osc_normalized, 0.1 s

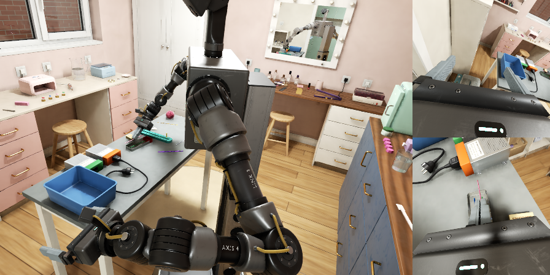R 424 -482 62, 47 60 -65, 79 -62 1, 1. L 393 456 315, 85 -43 -31, -42 -90 9, 110. Base. Camera 139 906 811, -9 -88 -46, -99 6 8

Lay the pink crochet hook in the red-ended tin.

[-0.035, -0.006, -0.007, 0.000, 0.000, 0.000, 1.00, 0.000, 0.000, 0.000, 0.000, 0.000, 0.000, -1.00, 0.000, 0.000, 0.000]
